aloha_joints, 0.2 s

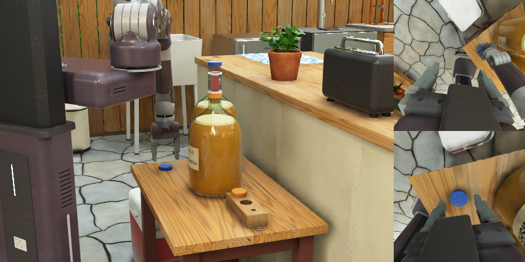R joints -27 84 5 73 0 18 -20, 445 5 44, -1 0 -100, 73 -68 0, 70. L joints -4 14 27 95 0 44 4, 441 165 388, 0 0 -100, 0 -100 0, 94. Torso joints 709. Base. Camera -983 -1031 615, 82 52 -26, 53 -85 -1
[-0.066, 0.237, 0.478, 1.661, 0.000, 0.764, 0.066, 1.00, -0.466, 1.465, 0.092, 1.280, 0.000, 0.309, -0.356, 0.75, 0.709, 0.000, 0.000, 0.000]

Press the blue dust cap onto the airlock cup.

[-0.066, 0.238, 0.478, 1.661, 0.000, 0.765, 0.065, 1.00, -0.463, 1.466, 0.094, 1.280, 0.003, 0.303, -0.360, 0.75, 0.709, 0.000, 0.000, 0.000]
